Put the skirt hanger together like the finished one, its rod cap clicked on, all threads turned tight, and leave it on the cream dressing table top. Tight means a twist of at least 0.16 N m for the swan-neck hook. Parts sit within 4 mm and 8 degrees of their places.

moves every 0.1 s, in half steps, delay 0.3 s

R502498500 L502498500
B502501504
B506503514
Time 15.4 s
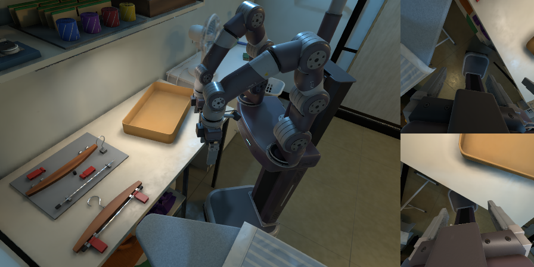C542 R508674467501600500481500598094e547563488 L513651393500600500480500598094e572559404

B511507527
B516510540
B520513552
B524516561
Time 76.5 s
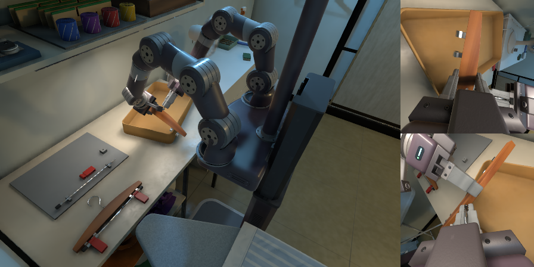C542 R466670483449570451486550586008e526570493 L452675484521574564551436557040e470574423

R500498498440586442500
R500498498439586444500
R500500498439586444500
R502500498440584442500
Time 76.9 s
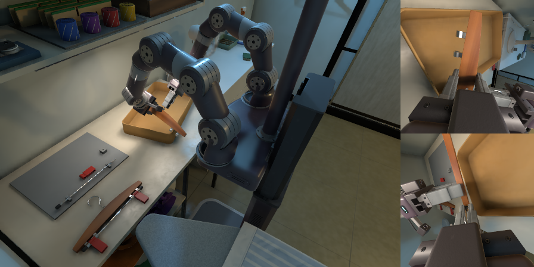C542 R466670483449570450550571550008e523568495 L452675484521573565551435556040e469574423

R502498498440586442500
R500498498442584442500
R500498498442584442500
R500498498440586442500
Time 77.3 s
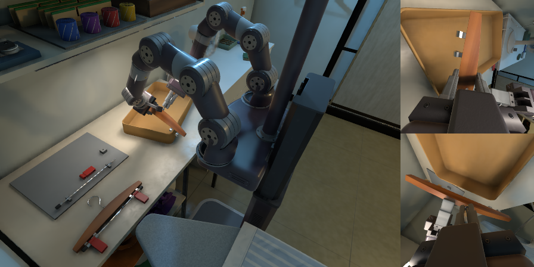C542 R466670483448570450585545474008e521567496 L452675484521573565551435557040e469574423

R500500498440584442500
R500500498440584442500
R500498498440586442500
R500498498439584444500
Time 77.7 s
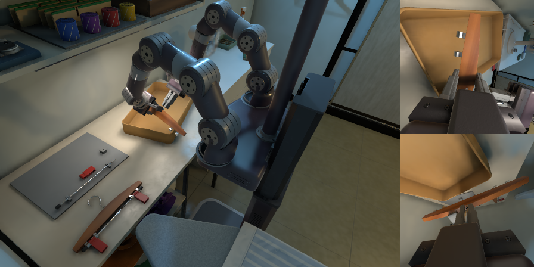C542 R466670483448570451557485419008e519566497 L452675484521574564551436558040e470574423

R500498500439584444500
R500498500441586444500
R500498500442586442500
R498500500442586442500
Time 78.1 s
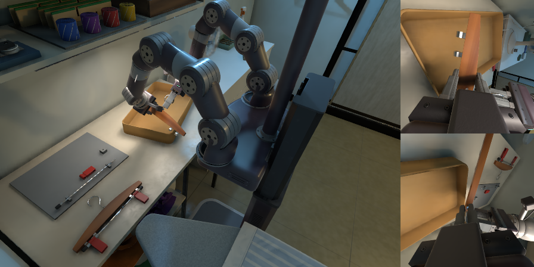C542 R466670482449570450486436424008e518565498 L452675484520574564551436558040e470574423

R498500502442584442500
R500500500440586442500
R500500500445580447500
R500500500466548467500
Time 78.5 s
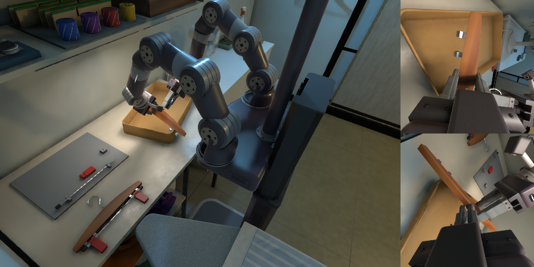C542 R466670482449570451425436486008e517565498 L452675484520574565550436558040e470574423

R500498500488518488500
hold
hold
R502498500502498500540
